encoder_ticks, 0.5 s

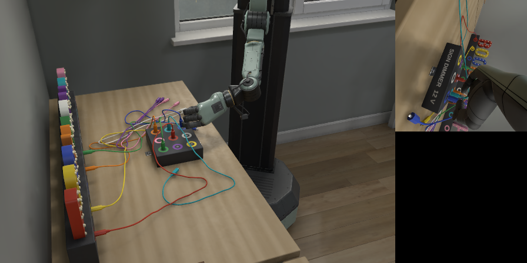R joints -5 -1 71 -77 -63 28, 496 -191 90, -19 -89 -42, 98 -21 0, 11, tips 22 35 129, 23 78 131, 8 52 89, -14 48 80. Torso joints 827. Base. Camera 1710 186 840, -82 -22 -53, -26 97 -1
1989,2038,2858,1167,1329,2372,11,22,35,129,23,78,131,8,52,89,-14,48,80,827,0,0,2048

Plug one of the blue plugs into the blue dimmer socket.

2004,2042,2835,1153,1347,2389,11,22,35,129,23,78,131,8,53,89,-14,49,80,827,0,0,2048
